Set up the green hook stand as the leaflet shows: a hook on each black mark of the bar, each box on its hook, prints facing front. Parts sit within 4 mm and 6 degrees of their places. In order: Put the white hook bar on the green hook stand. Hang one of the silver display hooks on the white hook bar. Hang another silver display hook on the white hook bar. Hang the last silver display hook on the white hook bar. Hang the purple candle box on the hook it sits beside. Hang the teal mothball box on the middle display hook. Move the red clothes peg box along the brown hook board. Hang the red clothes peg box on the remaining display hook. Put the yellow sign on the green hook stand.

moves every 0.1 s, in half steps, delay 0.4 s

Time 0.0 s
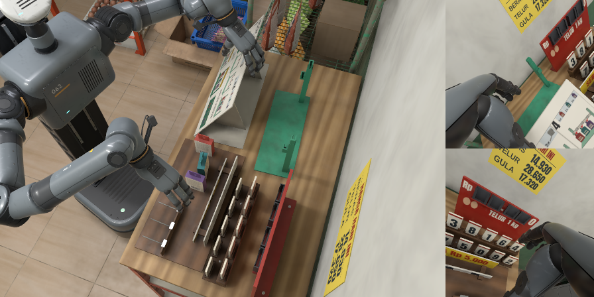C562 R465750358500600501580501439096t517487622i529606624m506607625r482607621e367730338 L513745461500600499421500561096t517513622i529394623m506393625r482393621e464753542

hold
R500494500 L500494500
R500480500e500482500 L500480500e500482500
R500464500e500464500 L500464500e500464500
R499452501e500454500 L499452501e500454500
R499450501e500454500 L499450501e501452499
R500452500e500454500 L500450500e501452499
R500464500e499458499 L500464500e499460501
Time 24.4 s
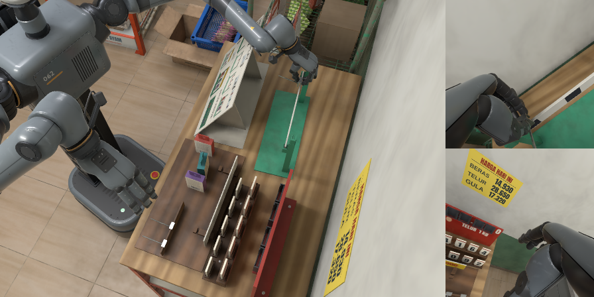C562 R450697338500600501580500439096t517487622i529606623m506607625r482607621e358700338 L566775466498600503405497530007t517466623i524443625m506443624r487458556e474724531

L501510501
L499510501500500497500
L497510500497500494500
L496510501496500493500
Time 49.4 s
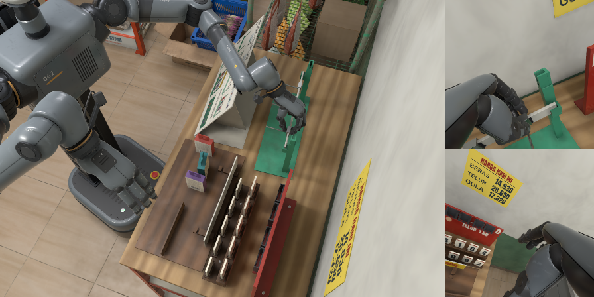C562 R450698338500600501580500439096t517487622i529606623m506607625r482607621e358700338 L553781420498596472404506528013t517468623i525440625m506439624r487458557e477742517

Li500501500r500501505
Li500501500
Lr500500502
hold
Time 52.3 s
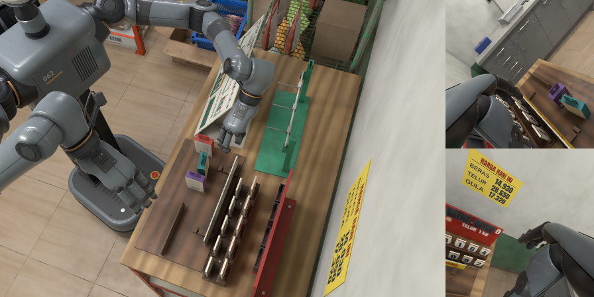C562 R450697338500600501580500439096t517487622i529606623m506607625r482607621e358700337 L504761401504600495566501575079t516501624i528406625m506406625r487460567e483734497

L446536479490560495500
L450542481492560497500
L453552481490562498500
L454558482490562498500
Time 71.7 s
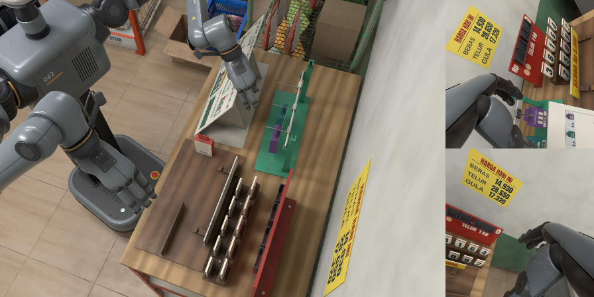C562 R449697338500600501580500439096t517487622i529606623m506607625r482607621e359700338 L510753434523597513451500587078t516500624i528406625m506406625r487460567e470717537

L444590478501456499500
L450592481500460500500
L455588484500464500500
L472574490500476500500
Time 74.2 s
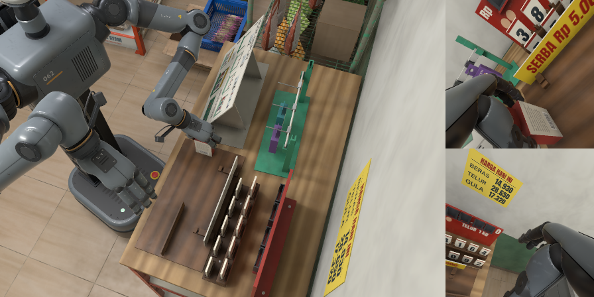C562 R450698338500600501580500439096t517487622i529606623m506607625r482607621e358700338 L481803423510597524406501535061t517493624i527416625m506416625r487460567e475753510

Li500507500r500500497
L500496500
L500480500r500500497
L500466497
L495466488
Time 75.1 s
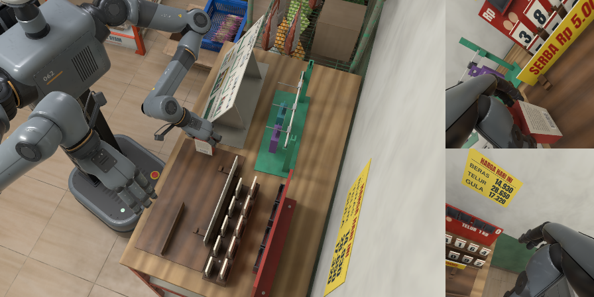C562 R450697338500600501580500439096t517487622i529606623m506607625r482607621e358700338 L481800423510597524406501535059t517490624i527415625m506415625r487460560e475752510

L466498409
L472500425500502500500
L478504447
L489514473
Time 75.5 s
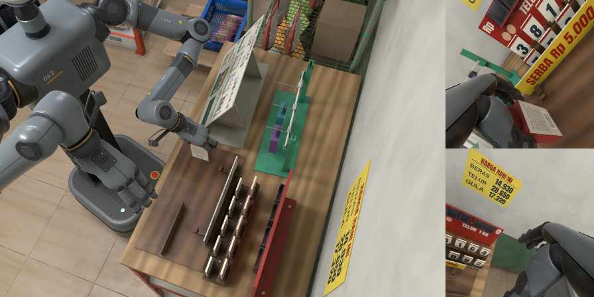C562 R450697338500600500580500439096t517487622i529606623m506607625r482607621e359700338 L476796411511596524407501536059t517490624i527415625m506415625r487459558e475755493

L496522493
L500516500
hold
hold
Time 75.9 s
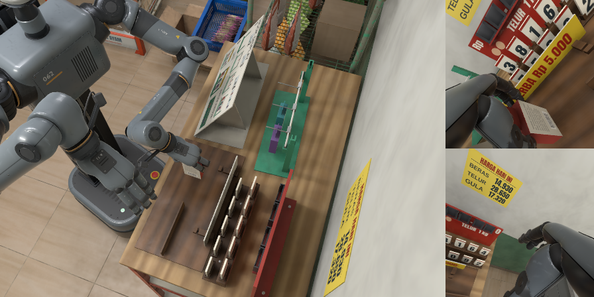C562 R449698337500600501580500439096t517487622i529606623m506607625r482607621e358700338 L471797396511596525407501537059t517490624i527415625m506415625r487458557e473756480

hold
L501506501
L501514501500498500500
L501518501
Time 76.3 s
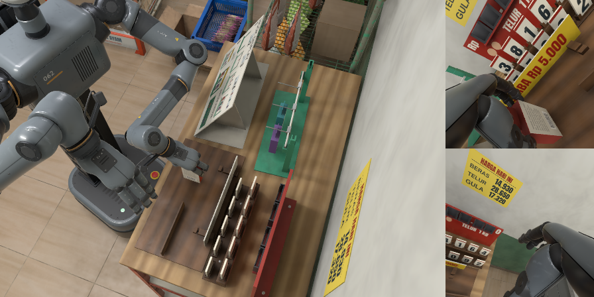C562 R450697338500600501580500439096t517487622i529606623m506607625r482607621e358700338 L471799396511596524407502537059t517490624i527415625m506415625r487458557e472757480

L500516500
L499510499
hold
hold
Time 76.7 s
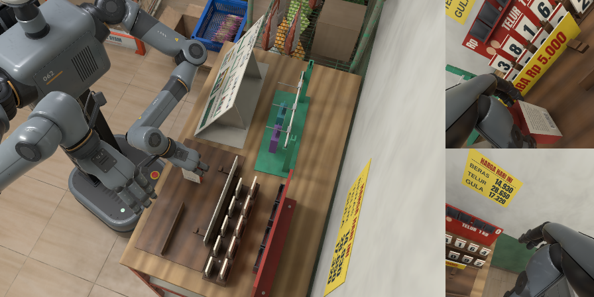C562 R450697338500600501580500439096t517487622i529606623m506607625r482607621e358700338 L471802396511596524407502536059t517490624i527415625m506415625r487458557e472758481

hold
Lt501494500i500503500m500504500
Lt500499500i500500501m500501500
Lt500501500i500499500m500499500
Lt500501500i500498500m500498500
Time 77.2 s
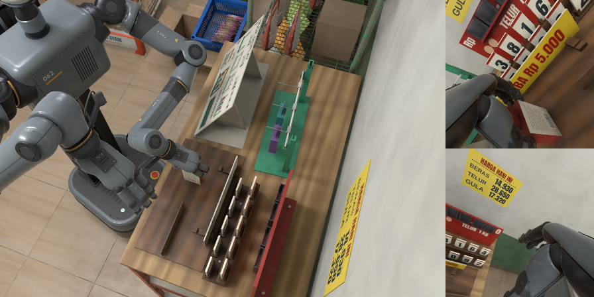C562 R450697338500600501580500439096t517487622i529606623m506607625r482607621e358700338 L471803396511596524407502536060t517491624i527415625m506415625r487458557e471759481

Lt500502500i500498500m500498500
Lt500502500i500497500m500497500
Lt500509500i501493500m500493500r500501504
Lt500507500i500495500r500502506
Lr500501508
hold
Lr500500504
hold
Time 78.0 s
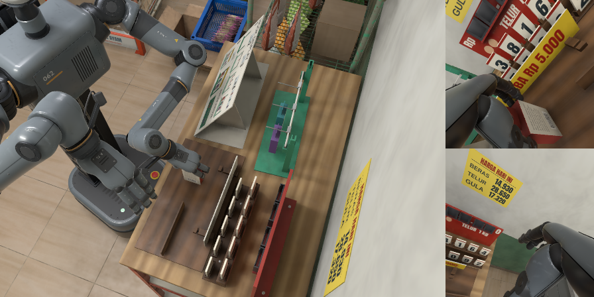C562 R450697338500600501580500439096t517487622i529606623m506607625r482607621e358700338 L471803396511596524407502536073t517497624i528408625m506409625r487459558e471759481

hold
Li500500499r500500501
hold
hold
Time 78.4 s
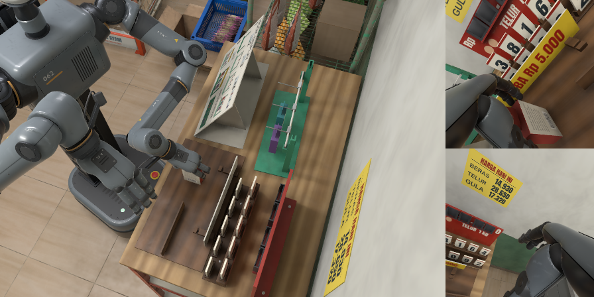C562 R450697338500600501580500439096t517487622i529606623m506607625r482607621e358700338 L471803396511596524407502536077t516500624i528407625m506406625r487460566e471759481

Li500499500
L501488501
L501468501
L500456500500502500500e511482498
L499456499500504500500e511480498
L499466501500514500500e512482508
L499480501500530500500e516480523
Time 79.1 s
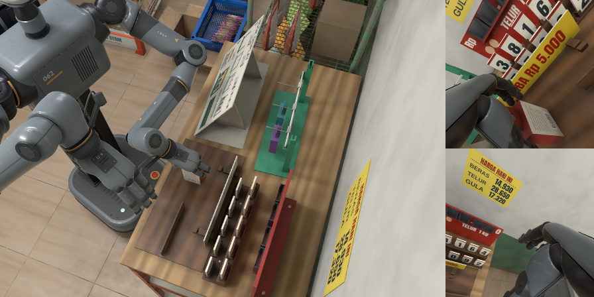C562 R450698338500600501580500439096t517487622i529606623m506607625r482607621e358700338 L471801396511596524407502536078t516500624i528406625m506406625r487460567e472758481

L499490501500544500500
L499490501500554500500
L498490504500560500500
L498490504500562500500
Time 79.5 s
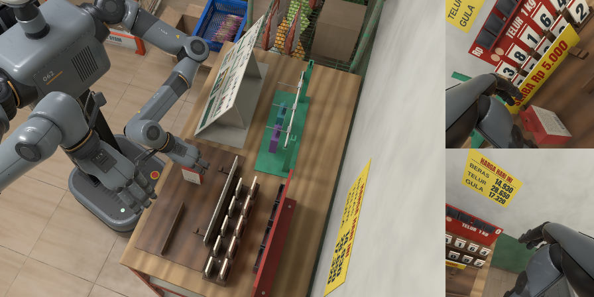C562 R449698337500600501580500439096t517487622i529606623m506607625r482607621e358700338 L471793396514596523412502547078t516500624i528406625m506406625r487460567e475753483

L497492503500562500500e516464559
L499492501499562501500e513460556
L500492503500560503500
L500492503500560503500
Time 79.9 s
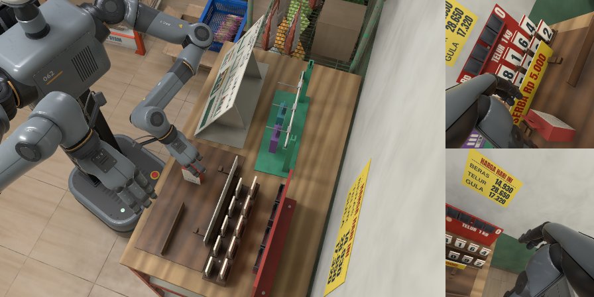C562 R450697338500600501580500439096t517487622i529606623m506607625r482607621e358700338 L471791396522596517435501576078t516500624i528406625m506406625r487460567e478749491

L500492503499562501500
L501490501500562500500
L503492503500560500500
L503492503499562501500
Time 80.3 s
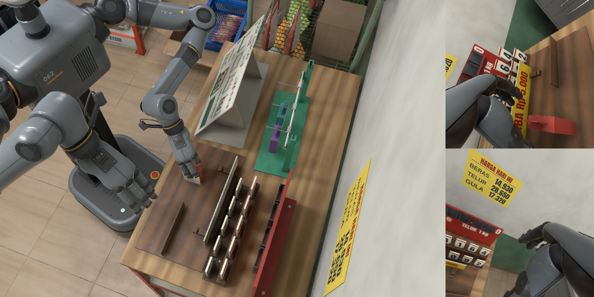C562 R450697338500600501580500439096t517487622i529606623m506607625r482607621e359700338 L470790396527596506481500598078t516500624i528406625m506406625r487460567e481740505

L503492503500562503500e507442507
L503492503501560501500
L503492503501562501500
L501492501501562501500
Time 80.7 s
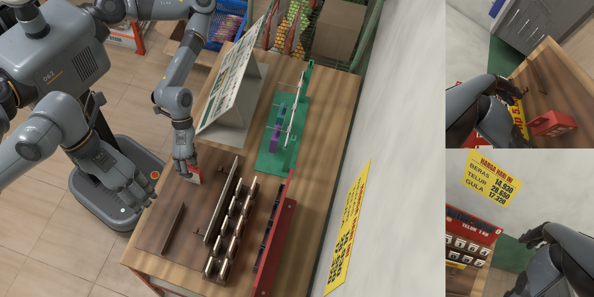C562 R450697338500600501580500439096t517487622i529606623m506607625r482607621e359700338 L471788397527596495522499598078t516500624i528406625m506406625r487460567e481733510

L503490500501560501500
L501492501501562501500
L501490501501564501500
L500490500501562501500
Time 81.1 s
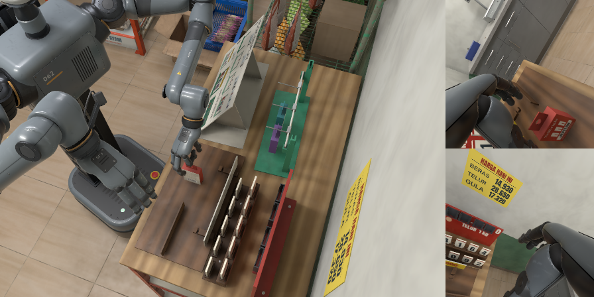C562 R450697338500600501580500439096t517487622i529606623m506607625r482607621e359700338 L471787397521596483567498574078t516500624i528406625m506406625r487460567e483721509

L501494501501562501500
L503500503501562501500
L503504503503562500500e500512443
L503506500503562500500
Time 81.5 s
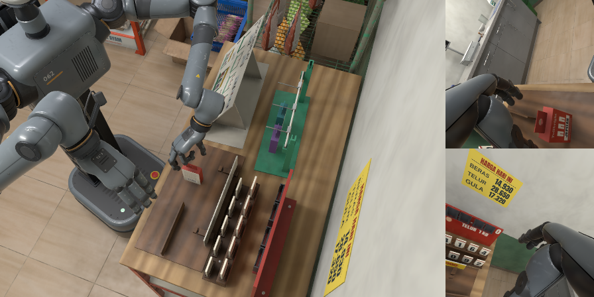C562 R450697338500600500580500439096t517487622i529606623m506607625r482607621e359700338 L472785397513596477591498541078t516500624i528406625m506406625r487460567e484723504

L503510500503556500500
L500510500503548500500
L500512500501534499500
L500518500501516499500e497504481
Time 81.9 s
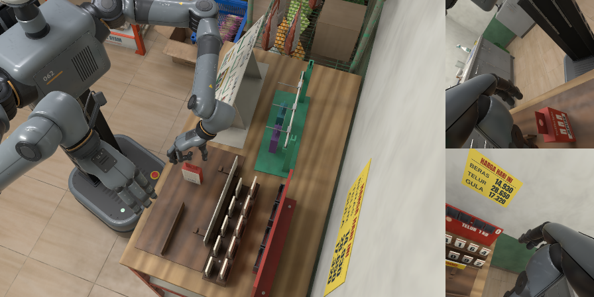C562 R450697338500600500580500439096t517487622i529606623m506607625r482607621e358700337 L472785397499597475599498490078t516500624i528406625m506406625r487460567e484727490

L500518503e499502490
Le500500497
L500502500500500500500
hold
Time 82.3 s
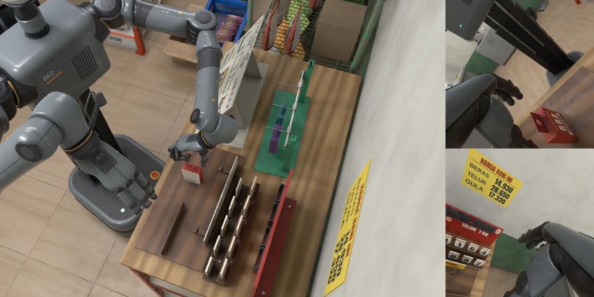C562 R449698337500600501580500439096t517487622i529606623m506607625r482607621e358700337 L472788397493597477594499465078t516500624i528406625m506406625r487460567e483729483

hold
L499516501
L499532501
L500546500
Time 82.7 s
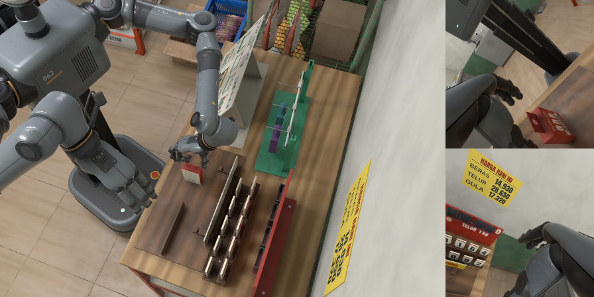C562 R450697338500600501580500439096t517487622i529606623m506607625r482607621e358700337 L472789397493597477594499465078t516500624i528406625m506406625r487460567e483729482

L500550497
L499546499
L499536501500500500500t500498500i500503500m500502500
L499522501t500492500i499509500m500508500
